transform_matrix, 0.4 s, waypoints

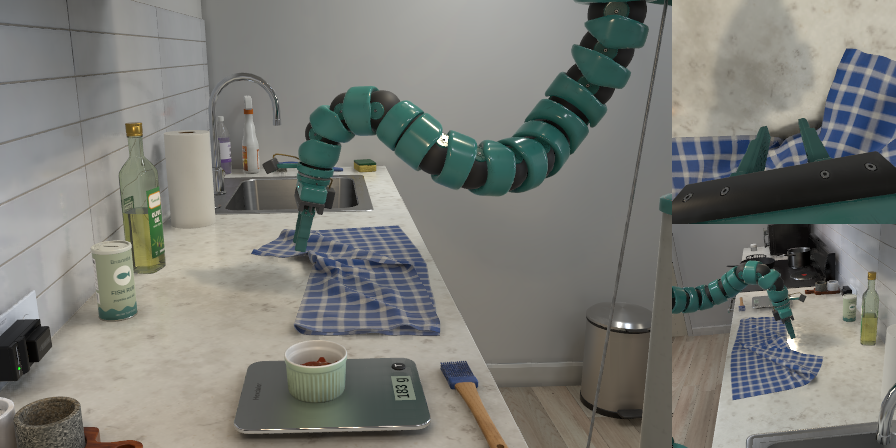R 505 -600 973, 15 -18 -97, -62 -78 4, 41. Camera 1352 334 1327, -69 -68 -25, -70 72 -2
matrix: 0.767 -0.623 0.153 0.505 -0.600 -0.781 -0.175 -0.600 0.229 0.043 -0.973 0.973; gripper: 0.041

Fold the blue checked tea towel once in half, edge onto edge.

matrix: 0.454 -0.891 0.004 0.487 -0.891 -0.454 -0.022 -0.728 0.021 0.006 -1.000 0.956; gripper: 0.044
